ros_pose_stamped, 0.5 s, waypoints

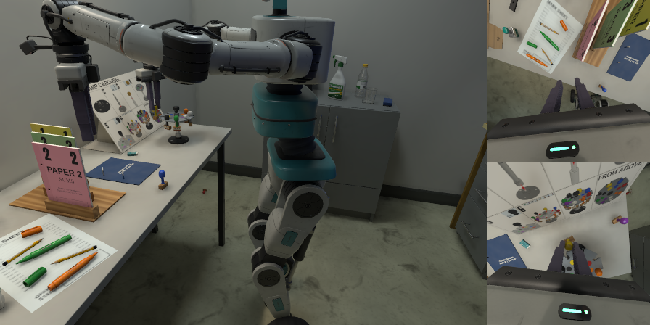R 549 -364 915, 0 0 -100, -68 -73 0, 21. L 557 290 1038, 0 0 -100, 21 -98 0, 32. Base. Camera 222 1006 1313, -5 -89 -44, -100 5 2
right_pose: {position: {x: 0.5489, y: -0.3644, z: 0.9146}, orientation: {x: -0.930, y: 0.368, z: -0.002, w: 0.001}}
right_gripper: {position: 0.0205}
left_pose: {position: {x: 0.5566, y: 0.2903, z: 1.0378}, orientation: {x: -0.995, y: -0.103, z: 0.001, w: 0.001}}
left_gripper: {position: 0.0315}
base: {forward: 0.0000, left: 0.0000, turn_left: 0.000}

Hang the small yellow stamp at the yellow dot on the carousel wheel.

right_pose: {position: {x: 0.5383, y: -0.3297, z: 0.9025}, orientation: {x: -0.964, y: 0.267, z: -0.002, w: 0.004}}
right_gripper: {position: 0.0126}
left_pose: {position: {x: 0.5562, y: 0.2902, z: 1.0380}, orientation: {x: -0.995, y: -0.103, z: 0.001, w: 0.001}}
base: {forward: 0.0001, left: -0.0001, turn_left: 0.000}
